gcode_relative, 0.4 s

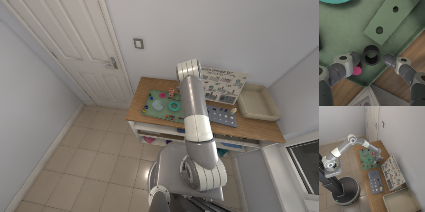R 707 4 898, 3 1 -100, 89 45 3, 38, tips 0 -32 176, 30 124 157, 0 30 178, -30 125 157. Base. Camera 11 166 1724, 56 7 -83, 13 -99 0

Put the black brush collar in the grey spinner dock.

G91 G1 X0.3 Y0.3 Z-3.4 A0.0 B0.0 C0.0 S13.6
M100 (thumb) 0.0 4.7 0.0
M100 (middle) 0.0 -5.1 0.0
